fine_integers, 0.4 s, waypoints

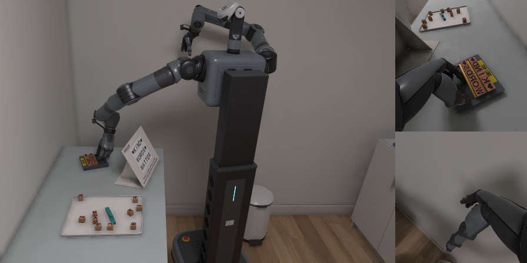R 498 85 551, 0 0 -100, 100 0 0, 96, tips 17 -13 122, 29 106 123, 6 107 125, -18 107 121. L 264 621 27, 20 40 -89, 96 11 26, 20, tips 17 -21 123, 26 -71 125, 6 -44 75, -13 -40 67. Base. Camera -1387 691 959, 85 -32 -42, -32 -94 8
49803,8504,55077,-22212,-22211,2,9600,1684,-1271,12193,2906,10597,12349,560,10700,12461,-1797,10680,12108,26394,62142,2735,-19057,-22549,-6749,1962,1652,-2126,12331,2567,-7080,12537,560,-4396,7486,-1310,-4018,6670,0,0,0

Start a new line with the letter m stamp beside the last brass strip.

49796,8557,55075,-22213,-22212,2,9600,1682,-1267,12195,2905,10594,12350,560,10697,12462,-1797,10676,12109,26215,61804,5046,-19071,-22541,-6743,1986,1662,-2089,12314,2572,-7103,12549,560,-4406,7423,-1314,-4017,6681,7,0,-1
